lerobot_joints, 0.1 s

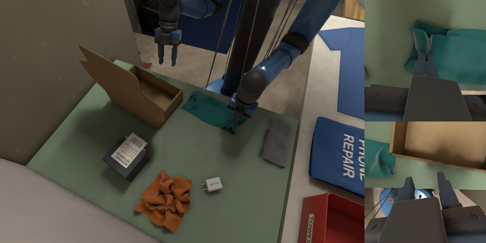R joints 13 -13 137 11 -101 -21, 404 -249 151, 42 10 -90, 22 -98 0, 44. L joints -17 9 97 0 -106 11, 470 100 41, 0 0 -100, -10 -100 0, 2. Torso joints 703. Base. Camera 889 78 702, -41 -23 -88, -45 89 -2
{"right_j1.pos": 13.2, "right_j2.pos": -13.1, "right_j3.pos": 137.2, "right_j4.pos": 11.0, "right_j5.pos": -100.9, "right_j6.pos": -21.3, "right_grip.pos": 46, "left_j1.pos": -16.5, "left_j2.pos": 8.6, "left_j3.pos": 97.0, "left_j4.pos": 0.0, "left_j5.pos": -105.8, "left_j6.pos": 10.8, "left_grip.pos": 2, "t1.pos": 702.9, "forward.pos": 0.0, "left.pos": 0.0, "turn_left.pos": 0.0}

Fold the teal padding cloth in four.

{"right_j1.pos": 13.2, "right_j2.pos": -13.1, "right_j3.pos": 137.2, "right_j4.pos": 11.0, "right_j5.pos": -100.9, "right_j6.pos": -21.3, "right_grip.pos": 46, "left_j1.pos": -16.9, "left_j2.pos": 8.7, "left_j3.pos": 97.8, "left_j4.pos": 0.0, "left_j5.pos": -106.6, "left_j6.pos": 11.3, "left_grip.pos": 0, "t1.pos": 703.0, "forward.pos": 0.0, "left.pos": -0.1, "turn_left.pos": 0.0}
